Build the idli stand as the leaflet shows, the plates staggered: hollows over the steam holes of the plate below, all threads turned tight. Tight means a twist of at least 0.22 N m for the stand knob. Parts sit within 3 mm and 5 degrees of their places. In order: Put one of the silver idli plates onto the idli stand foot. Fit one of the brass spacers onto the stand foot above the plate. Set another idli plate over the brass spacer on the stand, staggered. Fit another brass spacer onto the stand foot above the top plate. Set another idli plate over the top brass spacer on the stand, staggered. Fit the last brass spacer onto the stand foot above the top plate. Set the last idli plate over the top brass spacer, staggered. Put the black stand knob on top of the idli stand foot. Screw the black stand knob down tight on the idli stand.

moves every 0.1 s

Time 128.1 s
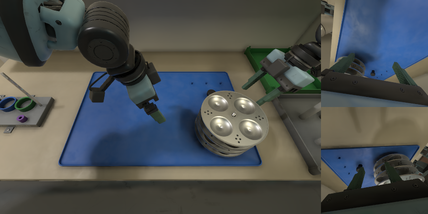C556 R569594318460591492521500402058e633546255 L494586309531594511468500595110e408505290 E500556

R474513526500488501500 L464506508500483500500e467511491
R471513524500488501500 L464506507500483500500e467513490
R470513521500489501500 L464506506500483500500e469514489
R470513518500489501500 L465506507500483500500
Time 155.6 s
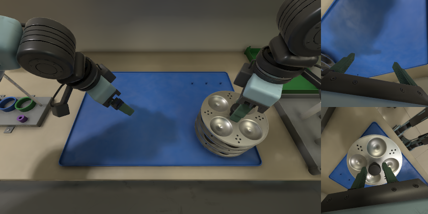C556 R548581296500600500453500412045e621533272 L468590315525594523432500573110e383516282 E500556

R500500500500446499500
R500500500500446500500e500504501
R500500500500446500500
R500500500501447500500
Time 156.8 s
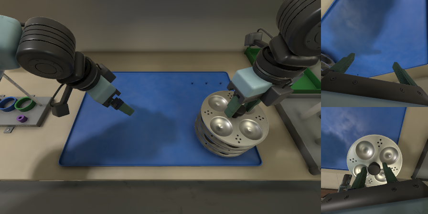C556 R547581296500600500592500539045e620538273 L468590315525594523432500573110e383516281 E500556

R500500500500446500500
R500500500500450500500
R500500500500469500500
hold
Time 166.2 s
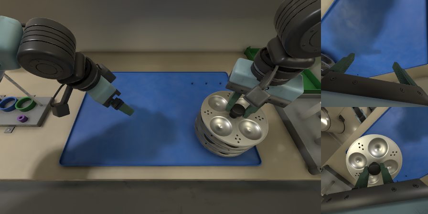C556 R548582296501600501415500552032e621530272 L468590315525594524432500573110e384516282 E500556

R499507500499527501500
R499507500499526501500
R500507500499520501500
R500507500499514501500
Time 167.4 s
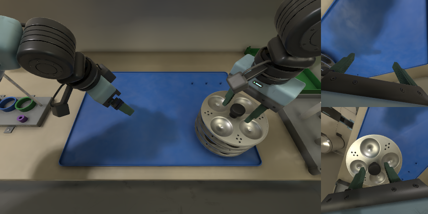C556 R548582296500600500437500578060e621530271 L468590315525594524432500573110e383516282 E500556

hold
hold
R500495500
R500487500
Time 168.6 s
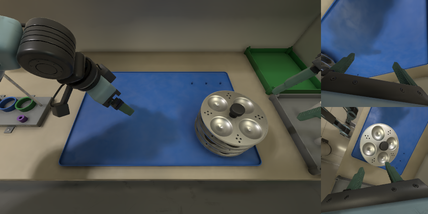C556 R567567291473595517442470575060e640537237 L468590315525594524432500573110e383516282 E500556

R508498499502500504500
R503499500
hold
hold
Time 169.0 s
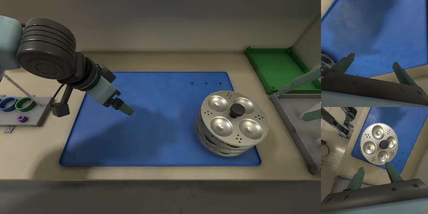C556 R569567291471594519443467575060e641538232 L468590315525594523432500573110e383516282 E500556

hold
hold
hold
hold
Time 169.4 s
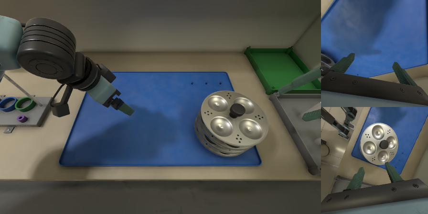C556 R569567291471594518443467575060e641538232 L468590315525594523432500573110e383516282 E500556

hold
hold
hold
hold
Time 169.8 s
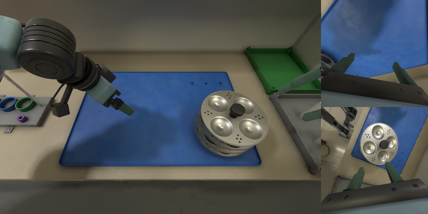C556 R569567291471594518443467575060e641538232 L468590315525594523432500573110e383516282 E500556

done
